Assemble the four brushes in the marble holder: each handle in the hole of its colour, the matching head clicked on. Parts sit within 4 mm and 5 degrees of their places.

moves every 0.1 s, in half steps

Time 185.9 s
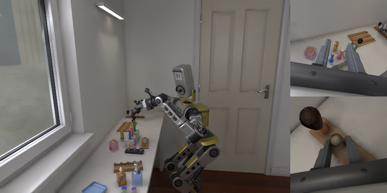C512 R459661767451574545568500573018e551617773 L486584574432536563568500573032e571615521

R500500500
hold
hold
hold
R500482498
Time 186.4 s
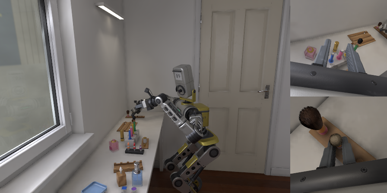C512 R459661767451574545568500573014e551617773 L486584574432536563568500573032e571615521

R501460494
R505436466500494500500
R509424435500486500500
R512422408500472500500
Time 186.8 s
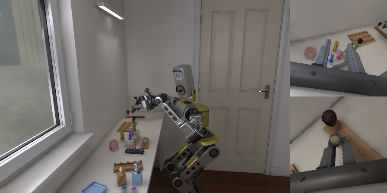C512 R460649760449574543564500577014e550616773 L486584574432536563568500573032e571615521

R515428393500460500500
R517436384500452500500e489484496 Le500500498
R516442378500448500500
R517446374500444500500
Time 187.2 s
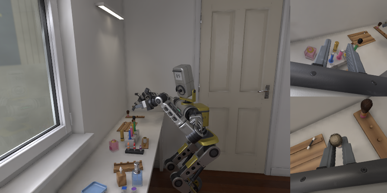C512 R464633732436574521531500595014e548613772 L486584574432536563568500573032e571615521

R517452372500444498500
R519454370500446500500
R519456370500446500500e454484475
R521460369498444500500
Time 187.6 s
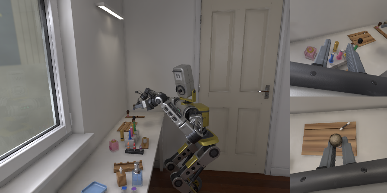C512 R469623705433574495491499600014e539611767 L486584574432536563568500573032e571616521

R523462369498444498500
R522464367500446498500
R522468367500448500500
R523472369498452500500e439482439
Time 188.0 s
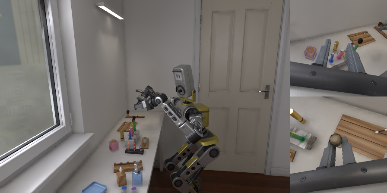C512 R474616676441575469453500588014e526608757 L486584574432536563568500573032e571616521

R521474369498462500500e440476433
R521478369500476500500
R519482372500488500500
R517486372
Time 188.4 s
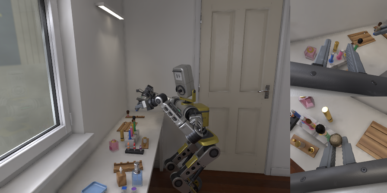C512 R478612649447575460440500580014e513602739 L486584574432536563568500573032e571616521

R515490373
R513496371
R511504371
R509514372
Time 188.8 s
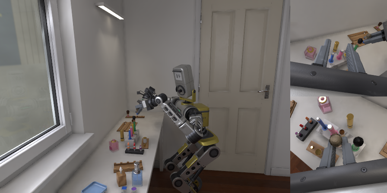C512 R481612621447575460440500580014e505596714 L486584574432536563568500573032e571616521

R503526375
R494544387
R487558405
R483556436
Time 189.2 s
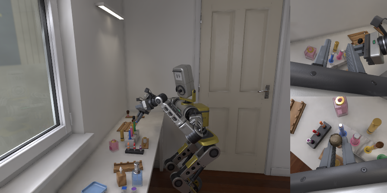C512 R480621599447575461440500580014e505597692 L486584574432536563568500573032e571616521

R485542466
R490524490
hold
hold
R500500500
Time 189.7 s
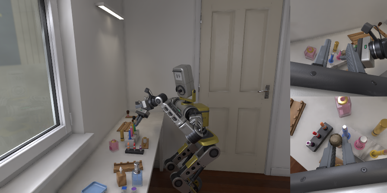C512 R478625596447575460440500580014e505600688 L486584574432536563568500573032e571616521

R498500498
R487500496
R472500493
R457504488
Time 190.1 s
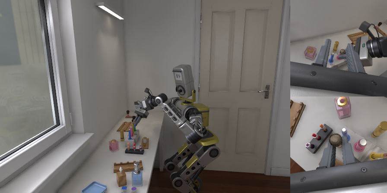C512 R475625595447575460440500580014e505601688 L486584574432536563568500573032e571616521

R451506488
R459512490
R472516493
R487518496
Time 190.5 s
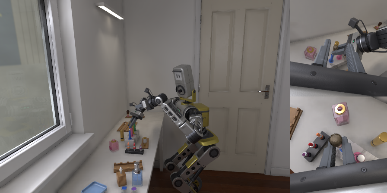C512 R467628593447575460440500580014e505602685 L486584574432536563568500573032e571616521

R496516499
R500516500
R500514500
hold
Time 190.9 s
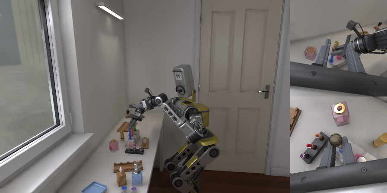C512 R467630593446574460440500580014e505604685 L486584574432536563568500573032e571616521

hold
hold
R500520502
R500530502503500495500
R500534502
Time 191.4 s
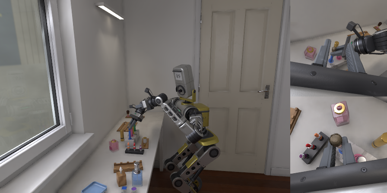C512 R467631593446574459440500580014e505605686 L487584575432536563568500573032e571616521

R500540502505500493500
R500544502507500493500
R500542500507500493500
hold
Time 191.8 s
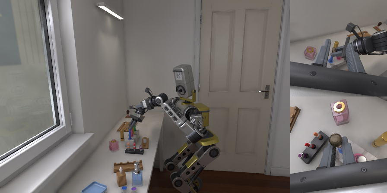C512 R467632593446574459440500580014e505605686 L487584575432536563568500573032e571616521

R500540500
R498530500505500493500
R498518500503500495500
R498512500
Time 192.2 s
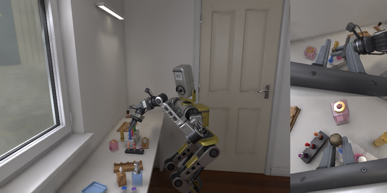C512 R467632593447574459439500580014e505605686 L487584574432536563568500573032e571616521

R498508500502500498500
R500506500
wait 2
R500504500502500500515
R500500500
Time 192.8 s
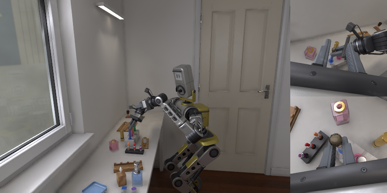C512 R467632593447574459439500579014e505605686 L486584574432536563568500573032e571616521

hold
hold
hold
hold
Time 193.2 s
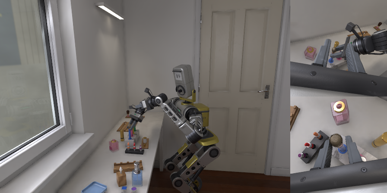C512 R467632593447575460439500579029e505605685 L486584574432536563568500573032e571616521

R509488506
R520472516500500500512
R524452528
R524442540
